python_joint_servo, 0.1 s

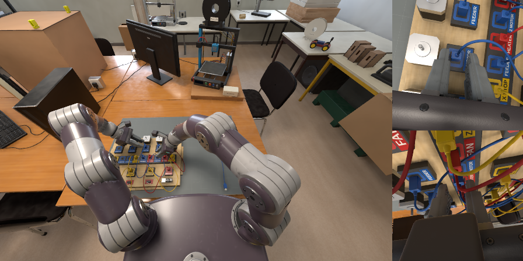R joints -36 20 55 68 67 32 68, 391 186 96, 0 60 -80, -100 0 0, 24. L joints 33 48 13 81 -144 -65 -146, 457 302 96, 1 -63 -78, -100 0 -1, 24. Torso joints 622. Base. Camera 19 1 761, 62 -2 -79, -3 -100 0
right.servo_j([-0.629, 0.354, 0.951, 1.190, 1.172, 0.552, 1.191])
right.gripper.move(0.024)
left.servo_j([0.569, 0.846, 0.224, 1.419, -2.514, -1.139, -2.552])
left.gripper.move(0.024)
torso.move(0.622)
base.move(0.000, 0.000, 0.000)

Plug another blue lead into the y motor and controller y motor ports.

right.servo_j([-0.592, 0.295, 0.861, 1.281, 0.987, 0.574, 1.273])
left.servo_j([0.533, 0.720, 0.220, 1.512, -2.545, -1.118, -2.429])
